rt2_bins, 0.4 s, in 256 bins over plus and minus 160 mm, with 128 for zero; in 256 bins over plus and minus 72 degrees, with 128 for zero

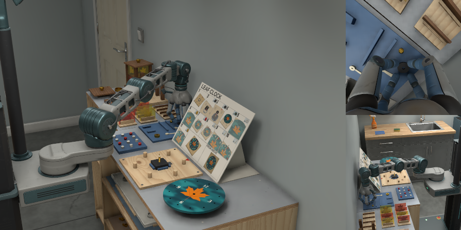R 705 235 22, 0 -1 -100, 99 -14 0, 37, tips 0 -28 157, 28 0 157, 0 28 158, -28 0 158. Base. Camera -187 -1594 871, 39 84 -38, 91 -42 0

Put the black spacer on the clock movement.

0 128 128 123 128 128 128 198 128 130 128 126 128 128 128 126 128 131 128 128 128 128 128
